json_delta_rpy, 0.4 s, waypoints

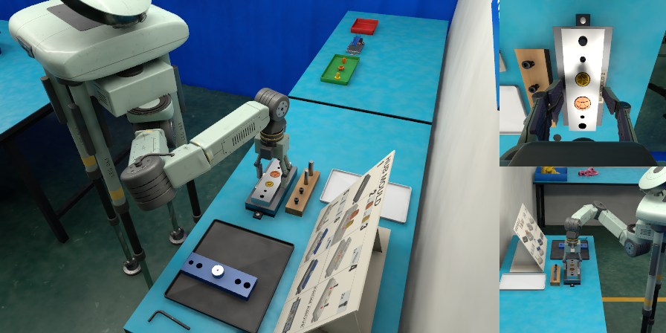R 536 188 861, 0 0 -100, -91 -41 0, 67. Base. Camera 1137 -389 1620, -59 48 -65, 66 75 -4

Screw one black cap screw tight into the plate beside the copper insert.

{"arm": {"position": {"x": 21.7, "y": -0.8, "z": 37.4}, "rotation": {"roll": -0.3, "pitch": 0.0, "yaw": 22.0}, "grip": 0.25}, "base": {"forward": 0.1, "left": 0.0, "turn_left": 0.0}}
